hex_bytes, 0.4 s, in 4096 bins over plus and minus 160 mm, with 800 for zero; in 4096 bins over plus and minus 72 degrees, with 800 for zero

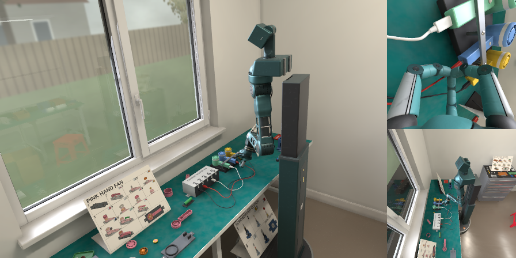R 238 999 1773, -33 82 47, 16 -45 88, 0, tips 0 -9 137, 5 3 135, -9 5 137. Base. Camera 1803, -4 37 93, 100 10 0

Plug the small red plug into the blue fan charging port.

85482C82B800800800FC38008347CE7BF7D97C08407D97B6800800800
